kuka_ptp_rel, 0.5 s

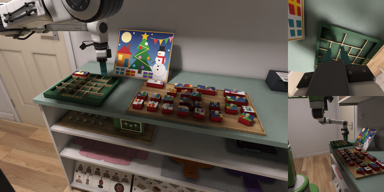R joints -85 78 103 107 -74 -81 39, 684 197 86, 1 1 -100, -90 -44 -1, 30. Torso joints 454. Base. Camera -86 -238 467, 82 23 -52, 27 -96 0

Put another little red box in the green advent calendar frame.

PTP_REL {A1 8.20, A2 -5.74, A3 0.12, A4 13.28, A5 6.19, A6 -6.69, A7 -34.29}
SET_torso({t1 1.3})
